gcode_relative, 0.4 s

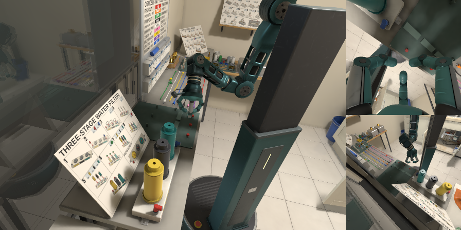R 84 299 164, 0 0 -100, 93 -38 0, 29, tips 0 -24 137, 19 11 137, -19 11 137. Base. Camera -634 664 697, 77 -30 -56, -31 -95 9

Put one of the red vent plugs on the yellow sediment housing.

G91 G1 X10.2 Y-13.4 Z-40.6 A0.0 B0.4 C1.9 S27.6
M100 (thumb) 0.0 2.4 -1.1
